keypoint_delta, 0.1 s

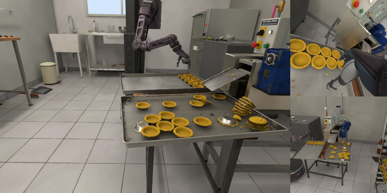R 276 223 1166, 0 100 0, 91 0 -42, 50, tips 12 -3 104, 13 82 105, 5 37 62, -8 34 55, -18 33 50. Base. Camera 359, 1 37 93, 100 -2 0

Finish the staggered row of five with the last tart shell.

done
